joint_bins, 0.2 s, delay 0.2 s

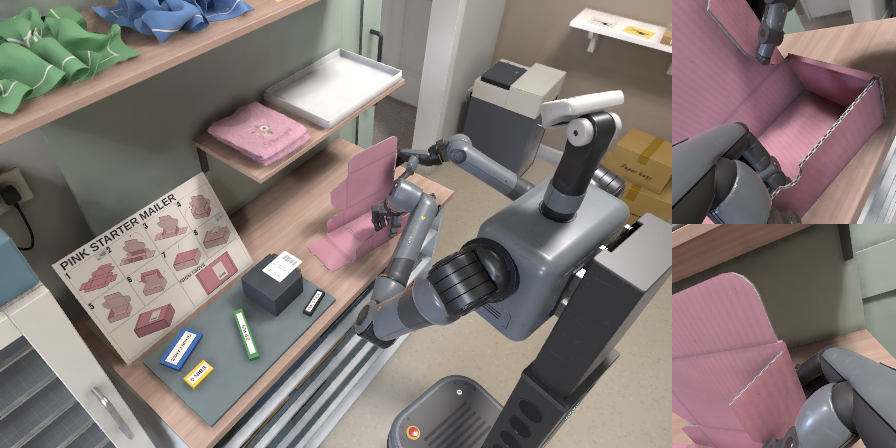R joints 11 33 -13 113 59 -52 45, 593 -114 977, 0 82 -57, 100 -1 -1, 32, tips 16 22 124, 26 70 125, 6 70 125, -15 70 121. L joints 25 17 -50 111 10 -92 48, 489 -16 889, -14 3 -99, -97 21 15, 0, tips 14 -25 122, 23 -41 121, 6 -39 121, -13 -47 121. Torso joints 682. Base. Camera -211 750 1933, 55 -44 -71, -62 -78 0

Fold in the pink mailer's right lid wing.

128 128 128 128 128 128 128 82 127 129 128 128 125 127 128 125 128 128 126 128 128 128 128 128 128 128 128 0 128 128 128 128 128 128 128 128 128 128 128 128 128 128 128 128
